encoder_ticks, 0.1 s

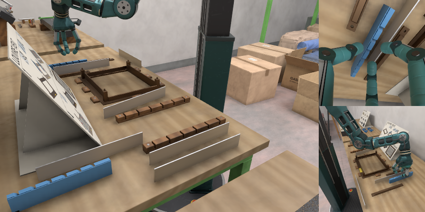R joints 3 23 84 -26 -89 -127, 523 -48 86, -8 13 -99, -51 85 15, 34, tips 0 -25 152, 22 13 152, -22 13 152. Torso joints 812. Base. Camera 98 1058 399, 1 -88 -47, -100 -1 1
2077,2306,3003,1755,1041,603,34,0,-25,152,22,13,152,-22,13,152,812,0,0,2048

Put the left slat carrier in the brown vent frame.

2079,2304,3008,1757,1041,601,34,0,-25,152,22,13,152,-21,13,152,812,6,0,2058
